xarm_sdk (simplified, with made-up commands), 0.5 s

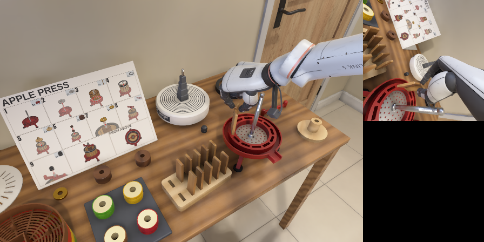R 691 99 180, 32 -20 -93, 62 78 5, 3, tips 21 49 176, 22 84 178, 10 64 91, -14 61 82, -32 59 74. Base. Camera 95 372 711, 72 -11 -69, -15 -99 0
arm.set_servo_cartesian([690.6, 98.5, 179.7, 176.7, 22.0, 140.2])
arm.set_gripper_position(21)
arm.move_thumb(21.3, 49.2, 176.2)
arm.move_index(22.2, 83.8, 178.2)
arm.move_middle(9.6, 63.7, 90.9)
arm.move_ring(-14.1, 61.2, 82.2)
arm.move_little(-31.6, 58.9, 73.6)
base.move(0.0, 0.0, 0.0)

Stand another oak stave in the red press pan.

arm.set_servo_cartesian([690.0, 99.6, 215.5, 176.7, 22.0, 137.7])
arm.set_gripper_position(26)
arm.move_thumb(21.4, 48.7, 176.2)
arm.move_index(22.3, 84.9, 178.1)
arm.move_middle(8.6, 62.3, 104.5)
arm.move_ring(-14.1, 57.3, 91.9)
arm.move_little(-30.4, 56.1, 84.0)
base.move(0.0, -0.1, 0.0)
